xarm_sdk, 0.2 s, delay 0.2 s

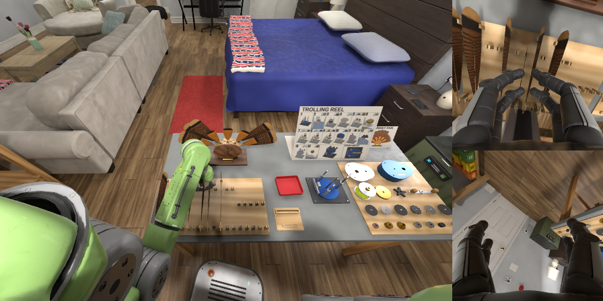R 178 -758 278, 12 -63 -77, 63 64 -43, 126, tips 18 -74 147, 18 74 147, -18 74 147, -18 -74 147. L 412 180 139, 10 4 -99, 38 -93 0, 10, tips 19 13 147, 18 -13 147, -18 -13 147, -18 12 146. Base. Head 12 52. Camera 102 17 803, 60 13 -79, 21 -98 0
right.set_servo_cartesian([177.5, -758.0, 277.7, -150.4, 28.3, 150.5])
right.set_gripper_position(850)
right.move_thumb(18.5, -73.9, 146.7)
right.move_index(18.4, 73.7, 146.7)
right.move_middle(-18.4, 73.7, 146.7)
right.move_ring(-18.4, -73.7, 146.7)
left.set_servo_cartesian([411.9, 180.2, 139.4, 179.8, -5.9, 22.3])
left.set_gripper_position(66)
left.move_thumb(18.8, 12.9, 146.6)
left.move_index(18.4, -12.9, 146.5)
left.move_middle(-18.4, -12.5, 146.6)
left.move_ring(-18.4, 12.3, 146.3)
base.move(0.0, 0.0, 0.0)
head.move(11.9, 51.9)

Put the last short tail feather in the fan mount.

right.set_servo_cartesian([178.0, -757.9, 277.7, -150.4, 28.2, 150.4])
right.move_thumb(18.4, -73.8, 146.7)
right.move_index(18.4, 73.6, 146.7)
right.move_middle(-18.4, 73.6, 146.7)
right.move_ring(-18.4, -73.6, 146.7)
left.set_servo_cartesian([412.0, 180.0, 139.4, 179.8, -5.9, 22.3])
left.set_gripper_position(65)
left.move_thumb(18.8, 13.1, 146.7)
left.move_index(18.4, -12.7, 146.7)
left.move_middle(-18.4, -12.9, 146.7)
left.move_ring(-18.4, 12.6, 146.4)
base.move(-22.2, 71.7, -8.2)
